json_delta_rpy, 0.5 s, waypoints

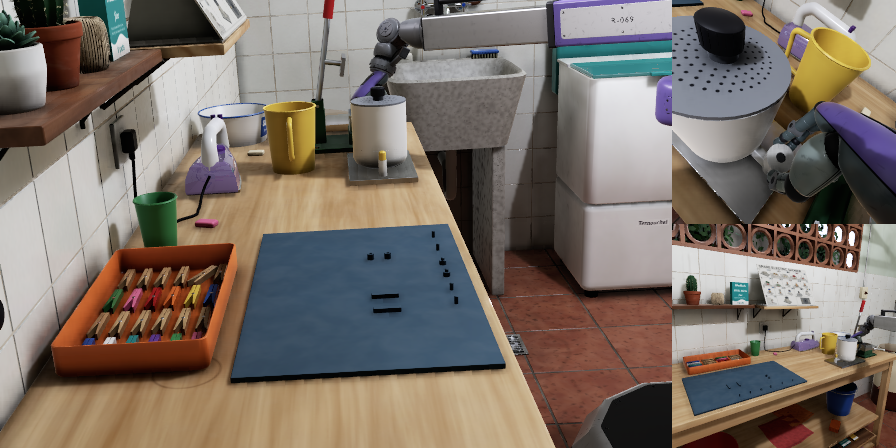R 437 -664 79, -10 30 -95, 95 -25 -18, 29, tips 13 24 122, 25 67 123, 6 69 122, -8 29 72, -16 31 63. Base. Camera 1528 1010 513, -47 -82 -32, -86 51 -6

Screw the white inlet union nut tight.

{"arm": {"position": {"x": -2.1, "y": -0.4, "z": 0.0}, "rotation": {"roll": -0.1, "pitch": 0.2, "yaw": -58.2}, "grip": 0.17, "thumb": {"thumb_x": -0.2, "thumb_y": -0.8, "thumb_z": -0.1}, "index": {"index_x": 0.3, "index_y": -1.1, "index_z": 0.0}, "middle": {"middle_x": 0.2, "middle_y": -0.8, "middle_z": 0.1}, "ring": {"ring_x": 0.1, "ring_y": 0.0, "ring_z": -1.4}, "little": {"little_x": -0.2, "little_y": -1.0, "little_z": -1.6}}, "base": {"forward": 0.1, "left": 0.0, "turn_left": 0.0}}
